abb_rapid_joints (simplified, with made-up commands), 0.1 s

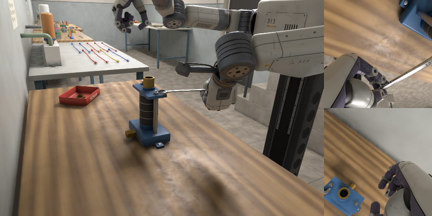R joints 93 22 -59 63 70 -93 40, 683 -117 1071, -21 20 -96, 98 4 -21, 14, tips 17 26 107, 17 67 108, 6 43 74, -10 41 66, -22 39 59. L joints 93 32 -102 67 143 -85 91, 550 68 926, -51 -85 -13, 3 -17 99, 0, tips 17 -39 124, 28 -51 125, 9 -52 125, -10 -43 56, -22 -42 50. Torso joints 595. Base. Camera 1021 541 1136, -51 -77 -38, -84 55 3
T_ROB_R: MoveAbsJ [92.8,21.5,-58.6,63.0,69.8,-93.5,39.5], v10, fine, tool0;
T_ROB_R: g_MoveTo 14.5;
T_ROB_R: Set_thumb [17.3,26.0,106.7];
T_ROB_R: Set_index [17.4,67.5,107.8];
T_ROB_R: Set_middle [6.5,43.5,74.0];
T_ROB_R: Set_ring [-10.2,40.5,66.2];
T_ROB_R: Set_little [-21.5,39.5,59.3];
T_ROB_L: MoveAbsJ [92.7,31.8,-102.3,67.4,142.6,-84.9,91.2], v10, fine, tool0;
T_ROB_L: g_MoveTo 0.0;
T_ROB_L: Set_thumb [16.8,-38.6,123.6];
T_ROB_L: Set_index [28.0,-50.5,125.5];
T_ROB_L: Set_middle [8.5,-52.5,125.0];
T_ROB_L: Set_ring [-10.3,-43.2,55.8];
T_ROB_L: Set_little [-22.1,-42.1,50.4];
Set_torso [594.6];
Set_base [0.0,0.0,0.0];

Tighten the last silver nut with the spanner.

T_ROB_R: MoveAbsJ [92.8,21.6,-58.6,63.2,69.8,-93.6,39.7], v10, fine, tool0;
T_ROB_R: g_MoveTo 14.4;
T_ROB_R: Set_thumb [17.0,25.7,106.6];
T_ROB_R: Set_index [17.3,67.9,107.8];
T_ROB_R: Set_middle [6.5,43.5,74.1];
T_ROB_R: Set_ring [-10.2,40.3,65.9];
T_ROB_R: Set_little [-20.7,39.3,59.4];
T_ROB_L: MoveAbsJ [93.2,34.0,-102.4,72.8,142.5,-79.5,96.1], v300, fine, tool0;
T_ROB_L: Set_thumb [21.0,-67.9,108.6];
T_ROB_L: Set_index [19.6,-36.2,119.0];
T_ROB_L: Set_middle [4.6,-39.4,117.8];
T_ROB_L: Set_ring [-10.7,-42.7,55.6];
T_ROB_L: Set_little [-21.7,-42.1,50.4];
Set_base [0.0,0.1,0.0];
